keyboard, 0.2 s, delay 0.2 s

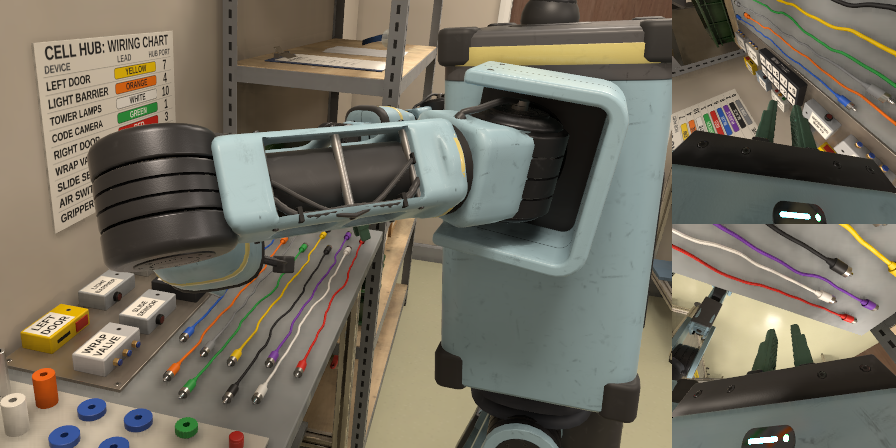R 84 463 1153, 31 94 12, -40 2 92, 20. L -163 409 855, -24 51 82, -33 75 -57, 20. Base. Camera 546, 2 36 93, 100 -6 0

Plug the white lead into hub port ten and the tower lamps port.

R> a4 f2 i1 q4 l1 L> d6 f4 s3 k3 q9 l7
